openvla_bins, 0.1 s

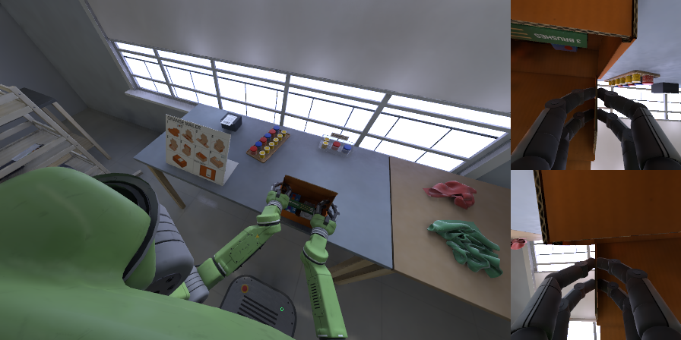R 325 161 762, 49 -54 69, -86 -42 28, 0, tips 18 -6 146, 18 7 146, -18 7 146, -18 -6 145. L 129 85 811, 33 -41 85, -94 -24 25, 0, tips 19 7 146, 18 -6 146, -18 -7 146, -18 6 146. Base. Camera 1602, 0 -62 -79

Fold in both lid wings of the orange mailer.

128 132 129 135 131 124 1 128 128 128 128 128 128 128 128 128 128 128 128 127 131 130 137 131 130 0 128 128 128 128 128 128 128 128 128 128 128 128 128 128 128
